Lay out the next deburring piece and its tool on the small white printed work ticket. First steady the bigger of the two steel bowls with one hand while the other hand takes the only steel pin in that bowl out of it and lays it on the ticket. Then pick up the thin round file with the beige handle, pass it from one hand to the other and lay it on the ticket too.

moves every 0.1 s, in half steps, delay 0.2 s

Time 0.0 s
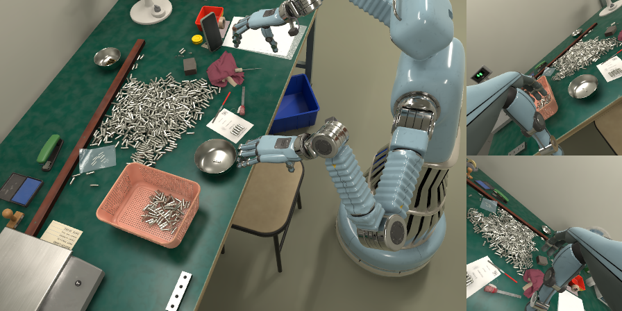C555 R494731526500600500406500535108t516523626i525655627m507655627r489656622l472656603e570709573 L499740415500600500594500465108t516477626i525345627m506345627r489344622l472344603e568750364

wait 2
Lr500512503l500503502
Lr499548501l502530515
Li501500500r500579478l507571508
Lr501575450l509587472
Lr502542453l504559448
Lr501513472l502522458
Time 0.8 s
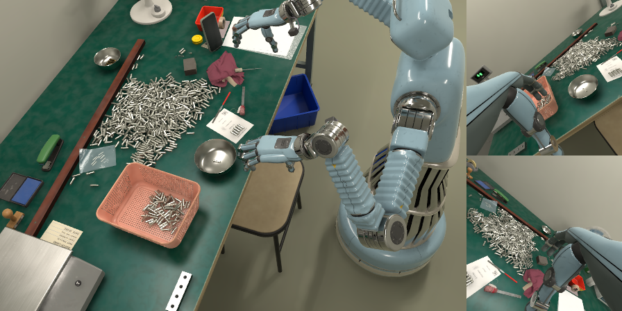C555 R494731526500600500406500535108t516523626i525655627m507655627r489656622l472656603e570709573 L499740415500600500594500465108t516477626i525345627m506345627r488411613l477398618e568750364

Lr501502492l501503482
Ll502500497
Lr501500498l502500497
Ll501500497
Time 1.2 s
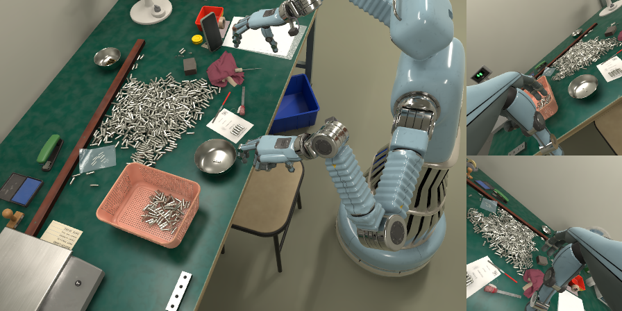C555 R494731526500600500406500535108t516523626i525655627m507655627r489656622l472656603e570709573 L499740415500600500594500465108t516477627i526345627m506345627r490437573l479440568e568750364

hold
Rr500488503l500497502 Ll501500497
Rr499453501l502470515
Ri501500500r500421477l507429508
Rr501425450l509413472 Ll500500499
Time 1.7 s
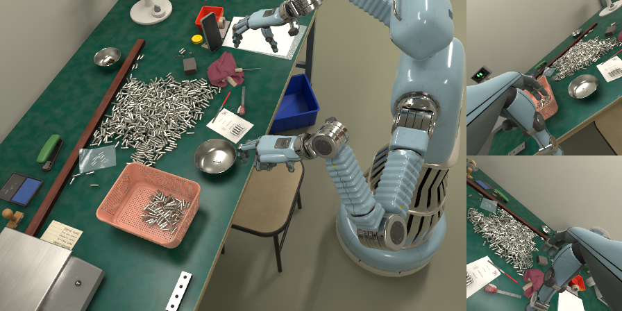C555 R494731526500600500406500535108t516523626i525655627m507655627r488638626l472647609e570709573 L499740415500600500594500465108t516477626i526345627m506345627r491437571l480439564e568750364

Rr501457453l504441448 Ll500500499
Rr501488477l502477458
Rr501499496l501497482
Rt500499500r501499497l502500497
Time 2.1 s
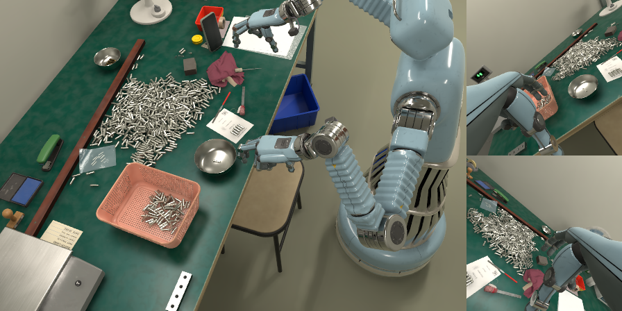C555 R494731526500600500406500535108t516522627i526655627m507655627r489564576l478561571e570709573 L499740415500600500594500465108t516477626i526345627m506345627r491437571l479439563e568750364

Rt500500499r501499497l502500497
Rt500501500i500499500m500499500r500499495l501500495 Lt500499500i500501500m500501500
R500506490500498502500t500506501i500488500m500488500 L492506509498506500500t500492502i500512500m500512500
R495518471501494506500t500509502r500500498 L476516524496514497500t500490502
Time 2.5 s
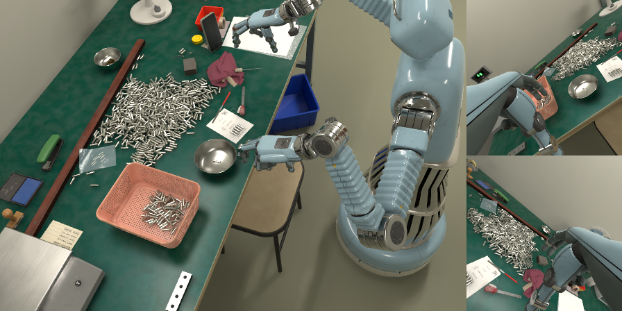C555 R494731526500600500406500535108t516524627i526655627m507655627r491563574l479560565e570709573 L499740415500600500594500465108t516477626i526345627m506345627r491437571l479439563e568750364

R490534452500490510500t500510500i500488500m500488500 L459526540493526495500t500490500i500512500m500512500
R488546437500484512500t500510499i500488500m500488500 L447532552489538494500t500489499i500512500m500512500
R487552427501480516500t500511499i500488500m500488500 L444538560487544494500t500489499i500512500m500512500
R486558423501476520500i500488500m500488500 L443540562487548494500t500493500i500512500m500512500
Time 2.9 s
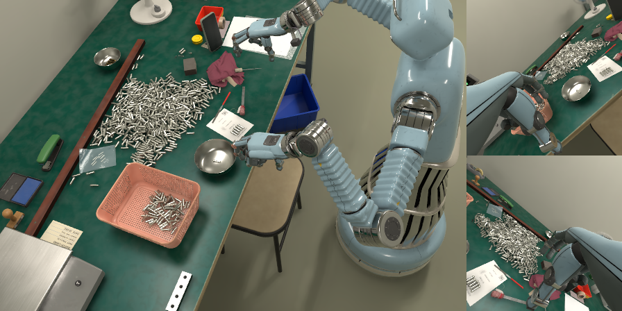C555 R492737516493600500404493527087t516535627i526639627m506639627r491563571l479560563e567714570 L491746422504600494585494448087t516464627i526361627m506361627r491437571l479439563e563744365

R484560421500474524500i500488500m500488500e482548487 L444540558487550494500i500505500m500505500e441462537
R484562423500474524500t500505499i500488500m500488500e484550485 L445538554489550494500i500505500m500505500e425490551
R484564424500474524500t500508500i500488500m500488500e484558483 L447538554489550494500t500496499
R481566428500472524500t500512500i500489500m500489500e487564482 L449540555487552494500t500491500i500502500
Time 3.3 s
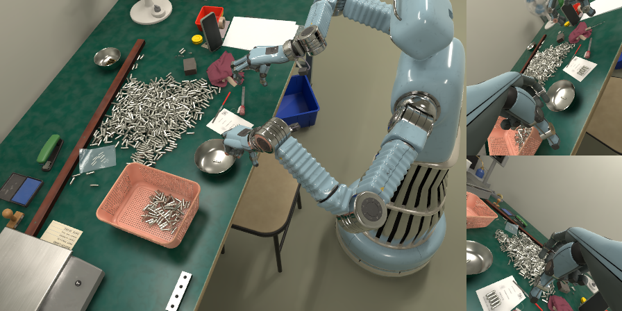C555 R488750498476597499403476509063t516543628i526623627m506623627r491563571l479560563e562724567 L478755434506598481559481422070t516458628i526372627m506371627r491437571l479439563e550736374

R481568430500474522500t500512500i500495500m500495500e489566480 L448540557487552494500t500497500i500502500m500502500l501500499
R481570432500476522500t500512499i500497500m500496500e492570476 L450542557486550496500t500491501i499507500m500507500r499500497l501500497
R480574436501476520500t500512499e494572475 L448546557485550495500t500498500i500502500m500502500r499500500l501500500
R477578442501478518500t500502500i500497500m500497500l501500499e497570471 L446552556485550494500t500490500i500505500m500505499r499500498l500500498
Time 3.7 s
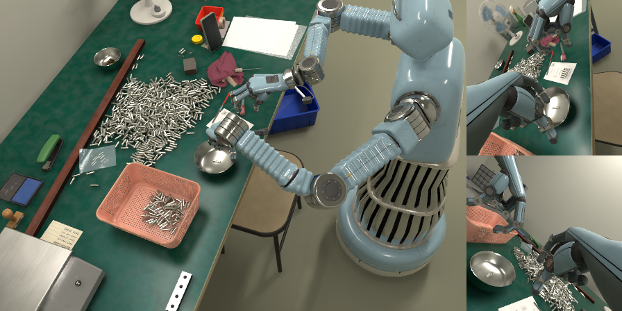C555 R483765482460592494409460490041t516557628i526614627m506614627r491563571l479560563e559739561 L467764446502595470523470407060t516452628i525376627m506376627r491437571l480439562e531739394

R477572454500486514500t500508500i499493499m500493499r500500497l501500497e497562467 L453552551487544494500t500499499i500496500m500496500r500500502l501500501
R481560467t500503500i500498500m500498500r500500499l501500499e499546469 L465546541490532498500i500496500l501500501
R483552477t500503499i500502500m500502500r500500501l501500501e499536471 L473542530492524501500
R484544485t500500499e500530478 L478540521494516501500
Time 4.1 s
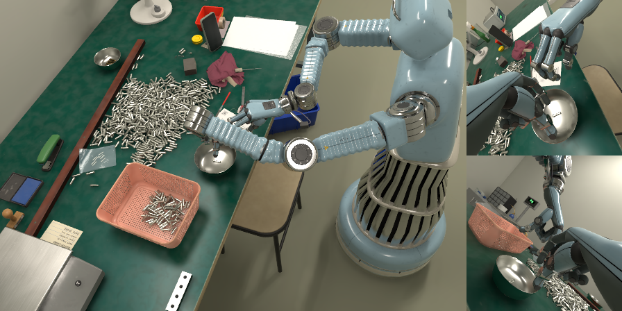C555 R478781471453588489415452480026t516565627i525608627m506608627r491563570l480560561e559752554 L456776457495592462490461408055t516447628i525376627m506375627r491437571l479439562e519735422

R487536494e501524484 L486536514
R494520497 L493520505
L498506500500500500500
R500500502 L500500500
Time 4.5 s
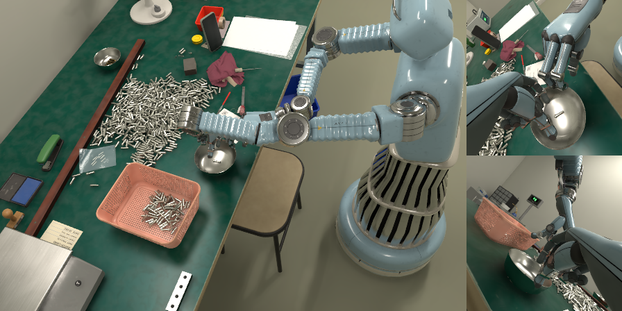C555 R475789468453587489415452480030t516566626i526612627m506612627r491563572l480560563e559757551 L453783460493591459484459410056t516447628i525374627m506374627r491437572l480439563e517732435

hold
R500500500t500503501i500495500m500495500 L500498498
R496508497t500505500
R490518498i500495500m500495500
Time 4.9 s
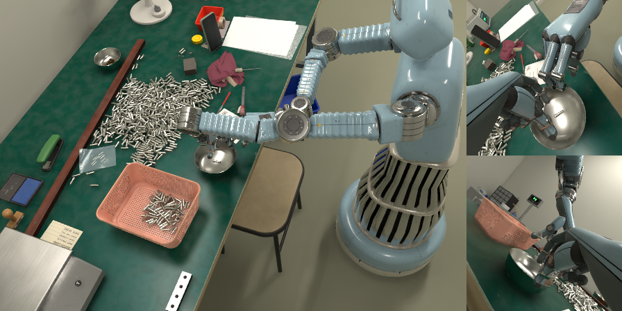C555 R475789468453587489415452480028t516566627i526611627m506611627r491563572l480560563e559757550 L453783460493591460483459410057t516447628i525374627m506374627r491437572l480439563e517730437

R488524498t500505499i500495500m500495500
R488524496i500495500m500495500
R488522496i500495500m500495500
R490518498i500495500m500495500
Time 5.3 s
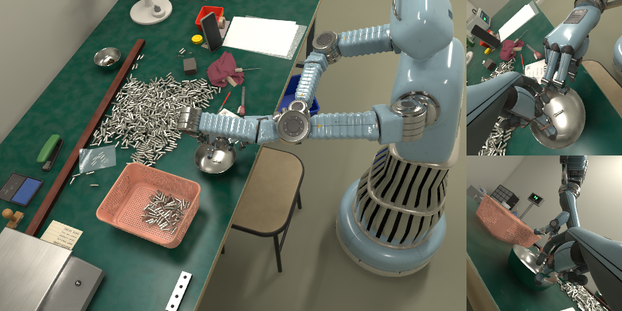C555 R472794467453588489415452480015t517573626i526604627m506604627r491563572l480560563e559760548 L453783459493591460483459410057t516447628i525374627m506374627r491437572l480439563e517731436

R494514499i500495500m500496500
R496510499t499505499i500495500m500496500
Rt499505500i500495500m500496500
Rt500505500i500495500m500496500
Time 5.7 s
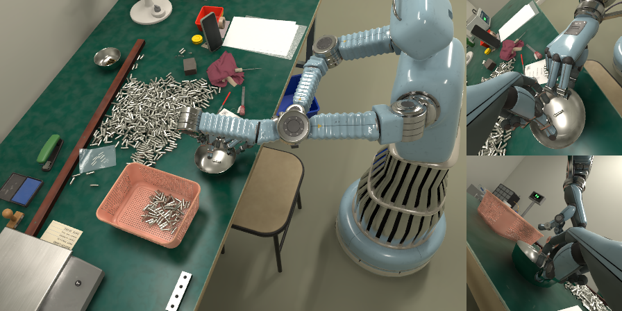C555 R470797467453588489415452480007t516575626i526598627m506599627r491563572l480560563e559762546 L453783459493591460483459410057t516447628i525374627m506374627r491437572l480439563e517731436

Rt500493502i500499500m500499500
R500500500t501498500i499498499m500499499r499500498l500500498
Rt501504498i498496498m500497498r500499496l501500496
Rt501510496i498494497m500494497
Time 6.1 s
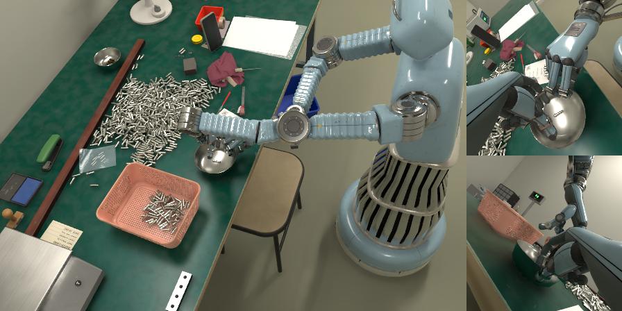C555 R470798467453587489415452480006t516573628i526596627m506596627r491563571l480560563e559762546 L453783459493591460483459410057t516447628i525374627m506374627r491437572l480439563e517731436

Ri499495498m500495498r500500496l501500496
Ri499495499r500500496l501500496
Rr499500496
Rr499500496l501500497
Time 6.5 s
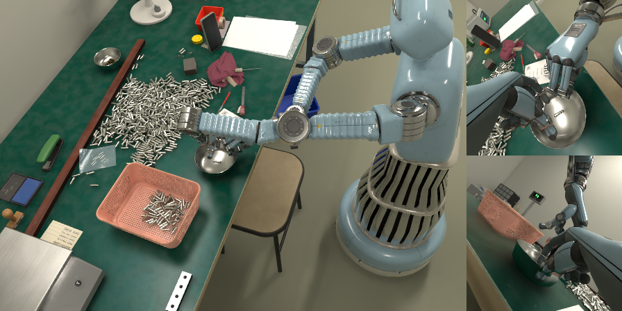C555 R470798467453588489415452480001t516577626i525594626m507594626r491562566l480561558e559762546 L453783459493591460483459410057t516447628i525374627m506374627r491437572l480439563e517731436

Rr499500496l500500497
Rr500500496l500500497
Rr500501497l500500497
hold
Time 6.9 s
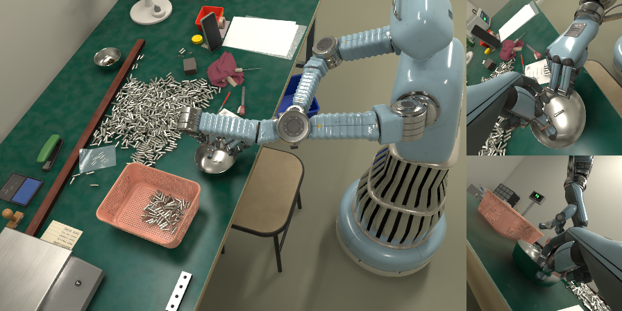C555 R470798467453587489415452480001t516577626i525593627m507594626r491561561l479561554e559762546 L453783459493591460483459410057t516447628i525374627m506374627r491437572l480439563e517731436

Rr499502498l500501498
L500508500
L500522500500502500500
Rr499502499l501501499 L500536500
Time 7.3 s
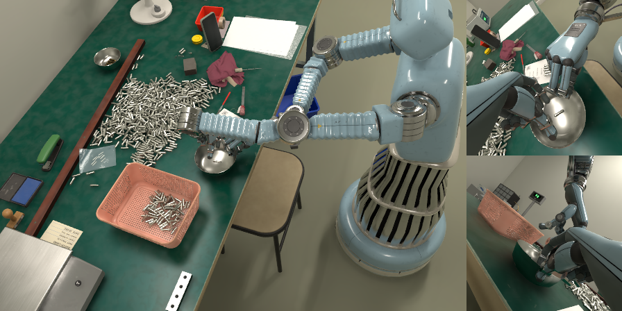C555 R470798467453587489415452480001t516577626i525593627m507594626r490563559l478562552e559762546 L453784459493591460483459410057t516447628i525374627m506374627r491437572l480439563e517731436

L502546500502504500500e501512518
L504548501502506500500e500510524
L502534500e500510512
Re498494502 L500514500
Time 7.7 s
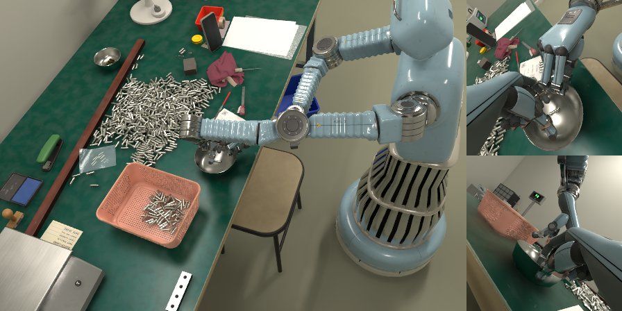C555 R470798467453587489415452480001t516577626i525593627m507594626r490564558l478563551e559762546 L453793460492592461481460410057t516447628i525374627m506374627r491437572l480439563e518733440

hold
hold
R502500500
hold
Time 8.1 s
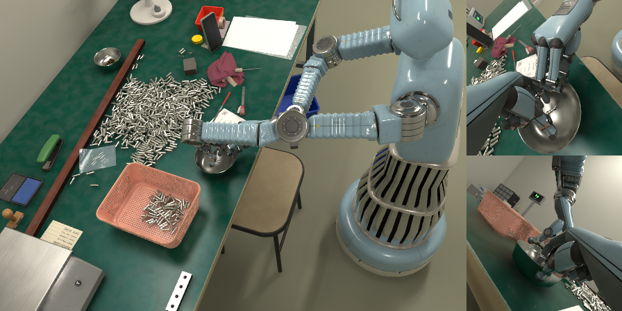C555 R470798467453587489415451480001t516577626i525593627m507594626r490564558l478563551e559762546 L453795460491592461480460411057t516447628i525374627m506374627r491437572l480439563e518734440

L502510498
L502514498502502500500
L502508500
L502500500500500500500
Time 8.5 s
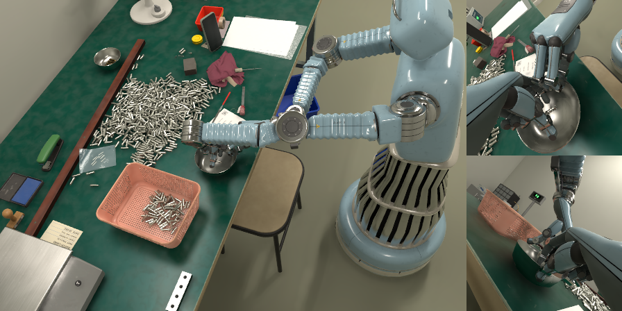C555 R470798467453587489415452480001t516577626i525593627m507594626r490564558l478563551e559762546 L453797459491592461480460411057t516447628i525374627m506374627r491437572l480439563e518735440

hold
hold
L500502500
L502506500
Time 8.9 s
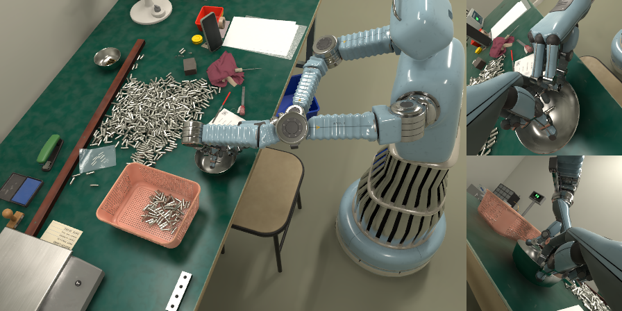C555 R470798467453587489415452480001t516577626i525593627m507594626r490564558l478563551e559762546 L453797459491592461480460410057t516447628i525374627m506374627r491437572l480439563e518736440

hold
hold
hold
hold
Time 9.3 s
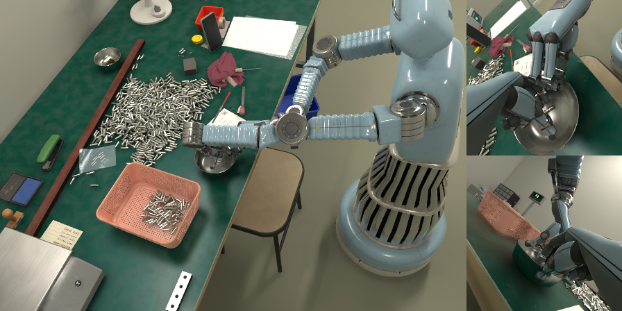C555 R470798467453587489415452480001t516577626i525593627m507594626r490564558l478563551e559762546 L453798459491592461480460410057t516447628i525374627m506374627r491437572l480439563e518736440

L500502500502492500500e503534454
L500506500504482501500
L503510496506480499500
L502508500506480499500
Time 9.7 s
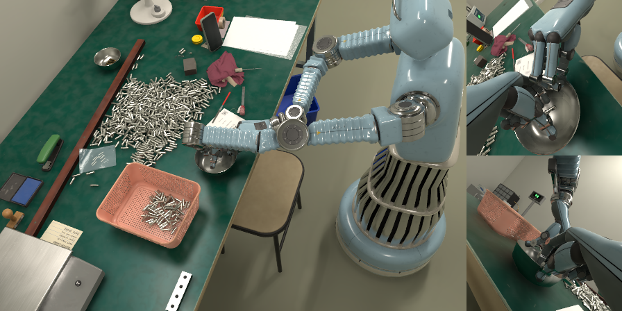C555 R470798467453588489415452480001t516577626i525593627m507594626r490564558l478563551e559762546 L453799460494592462486461409057t516447628i525374627m506374627r491437572l480439563e518742432

L502506502
L500506500502496500500
L500504500
hold
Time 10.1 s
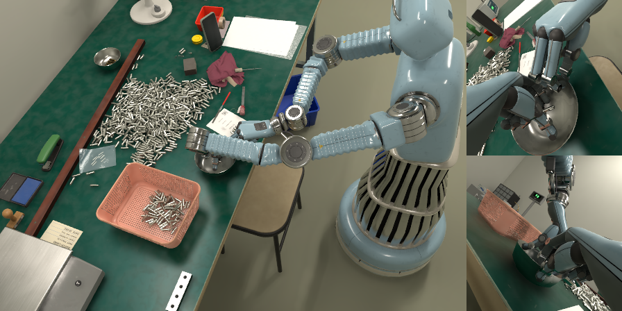C555 R470798467453587489415452480001t516577626i525593627m507594626r490564558l478563551e559762546 L454800459497593464494464407057t516447628i525374627m506374627r491437572l480439563e519746426

hold
L502498500
L502494500496500499500
L500492500484500501500
L500490502471500503500
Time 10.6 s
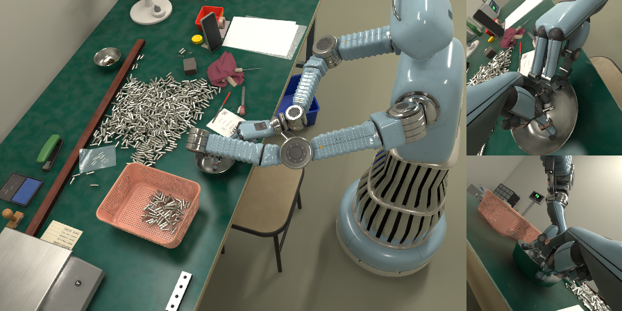C555 R470798467453587489415452480001t516577626i525593627m507594626r490564558l478563551e559762546 L454800459498593463494463407057t516447628i525374627m506374627r491437572l480439563e520747426

L502492500467500503500
L501494496469500501500
L500496486482500501500m501499500
L499496480
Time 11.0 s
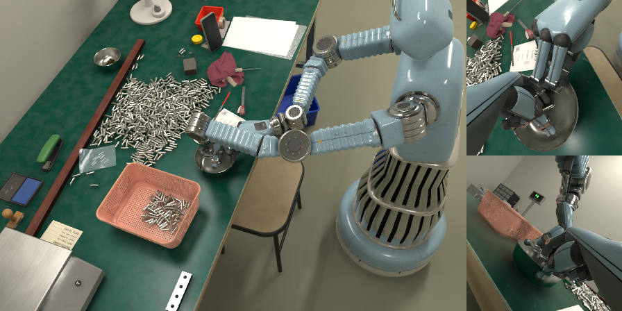C555 R470798467453587489415452480001t516577626i525593627m507594626r490564558l478563551e559762546 L453798458496582443495443418057t516447628i525374627m506374627r491437572l480439563e518743431

L500500474
L500500474
L498498473
L498498475
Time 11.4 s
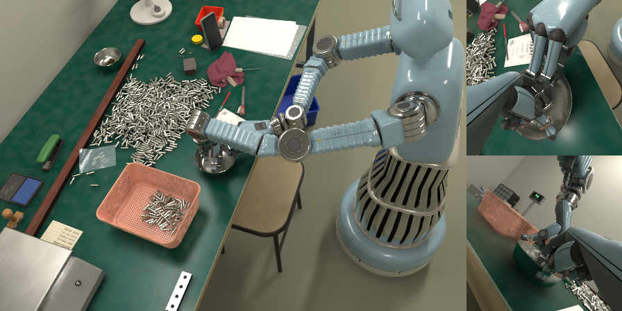C555 R470798467453587489415452480001t516577626i525593627m507594626r490564558l478563551e559762546 L453798454496581441495441419057t516447628i525374627m507373627r491437572l480439563e519743429

Rt500506498i499495498m499496499 L499500480
L501500484
hold
L500498498
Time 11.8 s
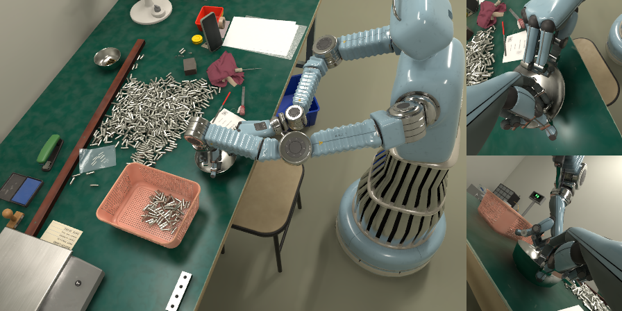C555 R470798467453587489415452480001t516576625i525593626m506594626r490564558l478563551e559762546 L453798448496581442495441419057t516447628i525374627m507373627r491437572l480439563e519743426

hold
hold
L506500501500494500500
L508500503500490500500
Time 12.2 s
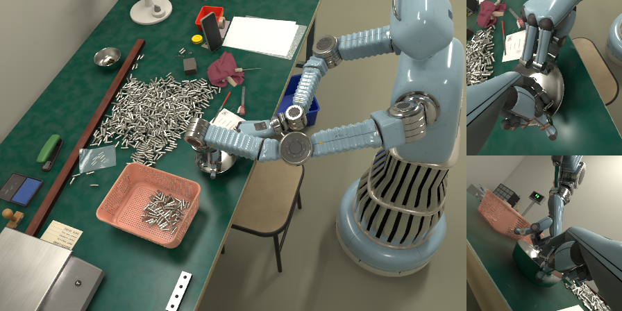C555 R470798467453587489415452480001t516576625i524593626m506594626r490564558l478563551e559762546 L453798448496581442495441419057t516447628i525374627m507373627r491437572l480439563e519743426

L506500499
L503498496500498500500
L501498492
L500500490m499501500
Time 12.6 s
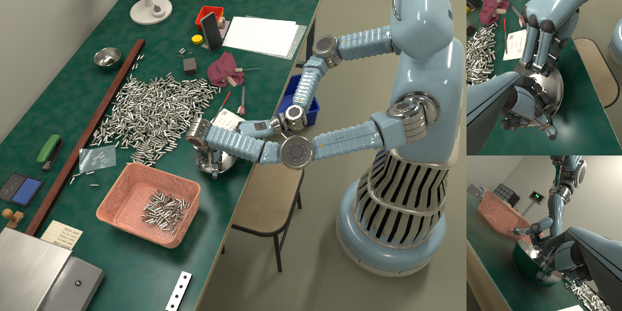C555 R470798467453587489415452480001t516576625i524593626m506594626r490564558l478563551e559762546 L454798448499581441499441419057t516447628i525374627m507373627r491437572l480439563e520745423

L502500488
L504500486
L502500488496500499500
Rt501504499i500497498 L498500489
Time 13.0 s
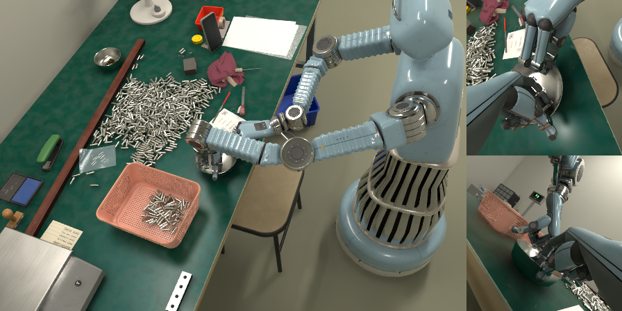C555 R470798467453587489415452480001t516576625i524592626m506594626r490564558l478563551e559762546 L454798445499581442499442419057t516447628i525373627m506374627r491437572l480439563e520745422

Rt501505498 L501500492
Rt501506498i499496498m500495497 L507500493498500500500i500502500
Rt501506499i499498499m500496498 L501498494496500501500i500501500
Rt501507498i499497499 L492498497496500501500m501500500
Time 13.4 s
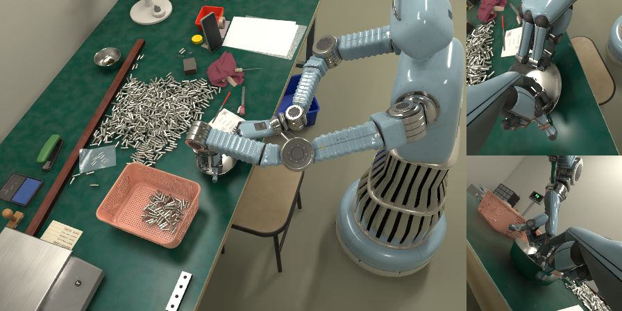C555 R470798467453587489415452480001t516576625i525592625m506594626r490564558l478563551e559762546 L454798444499580440499440420057t516447628i525373627m506374627r491437572l480439563e520745421

Rm500495498 L500498500
L510498500
Rt501505499i500498499 L502498498
Rt501506499i500497499 L492500499
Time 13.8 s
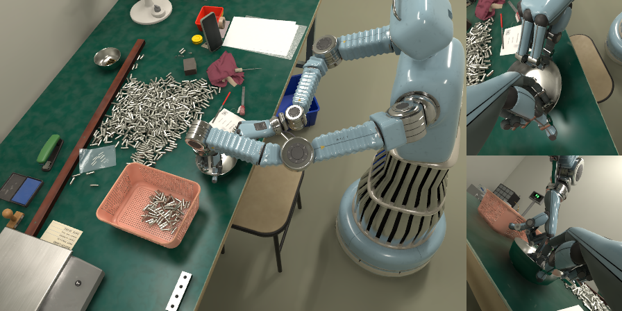C555 R470798467453587489415452480001t516576624i524592625m507594626r490564558l478563551e559762546 L454798443499579439499439421057t516447628i525374627m507374627r491437572l480439563e520745421

Rt501505500i500498500m499496498 L496500501
Rt500503500i500499500m499497498 L504500501
Rm500496498 Lm499500500
Rt501505499i499498499
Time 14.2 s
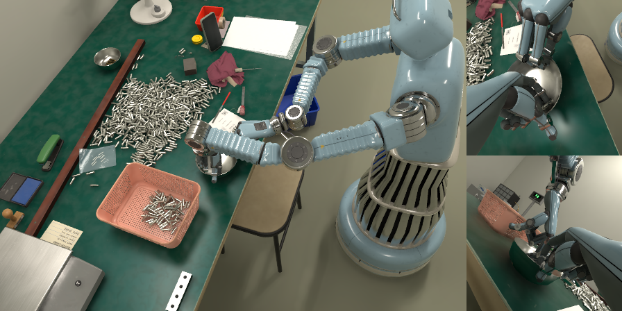C555 R470798467453587489415452480001t516576625i525592626m506595626r490564558l478563551e559762546 L454798443499579439499439421057t516447628i525374627m507374627r491437572l480439563e520744422

Rt501503499i499499499m500497498 L502500500i500499500
Rt501503498m499496498
hold
hold
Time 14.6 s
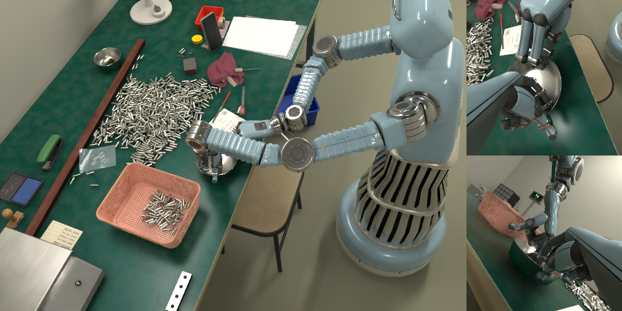C555 R470798467453588489415452480002t516575625i525592625m507595626r490564558l478563551e559762546 L454798443499579439499439421057t516447628i525374627m506374627r491437572l480439563e520744422

L501498506
Rt501504499i500498500 L502498511502498500500
Rt501505498i500497499m500495497 L505500509502494500500
Rt501503499i500498500m500496498 L508500503502488500500
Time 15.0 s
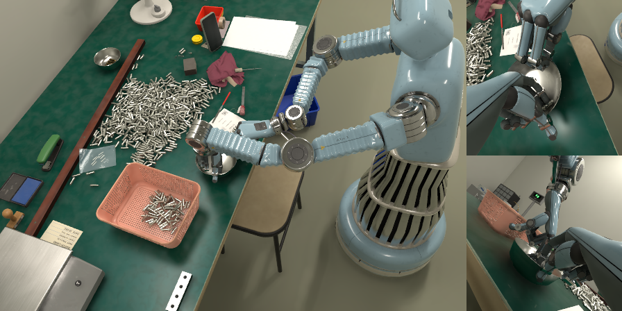C555 R470798467453587489415452480001t516576624i524592625m506595626r490564558l478563551e559762546 L454798444499579439499439421057t516447628i525373627m506374627r491437572l480439563e520744422

L508498501502484500500
L508498499500484500500
Rt500502499 L507498497500490500500
L505498493
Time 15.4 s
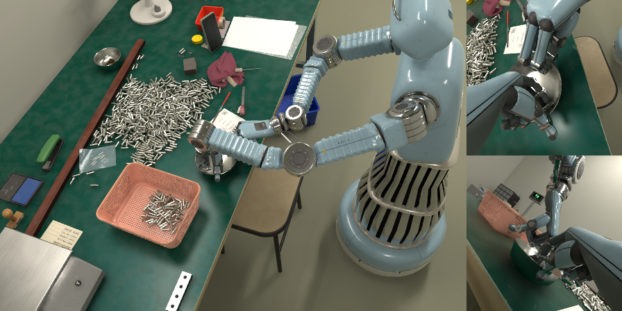C555 R470798467453587489415452480001t517576624i525593626m506595625r490564558l478563551e559762546 L456798445506580440508440421057t516447628i525373627m506374627r491437572l480439563e521746418

L499498492498500500500
L495496493496500499500i500501500
L503498496
L509500497e502496486
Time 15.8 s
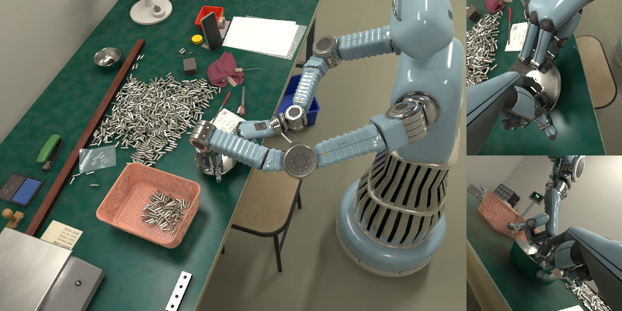C555 R470798467453587489415452480001t517576624i525593626m506595626r490564558l478563551e559762546 L456797443507579439509439421057t516447628i525373627m506374627r491437572l480439563e521746418

Rt500503499i499497499m500495498 L503500496i500502501
Rt500504498m500494497 L494498497
Rt500505498i499496498m499493497
L502500500
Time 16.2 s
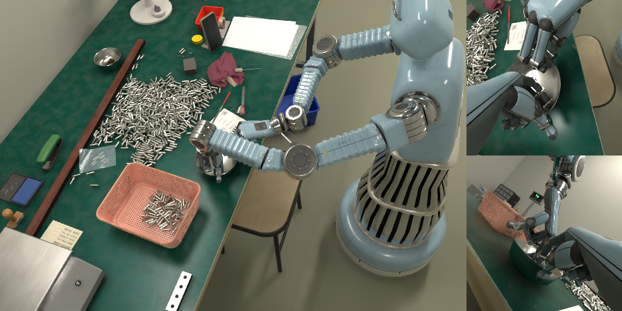C555 R470798467453587489415452480001t516576624i525592626m507595626r490564558l478563551e559762546 L456797443507579439509439422057t516447628i526373627m506374627r491437572l480439563e521745416

L504500501
hold
hold
L502500502502500500500
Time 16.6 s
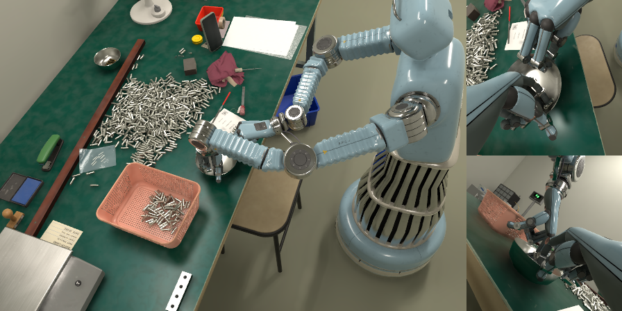C555 R470798467453587489415452480000t516577624i525592626m506595626r490564558l478563551e559762546 L456797443507579439510439422057t516447628i525374628m506374627r491437572l480439563e521745417

L501500504
L501502506504500501500
L500502510i501500499
L498502510502500500500
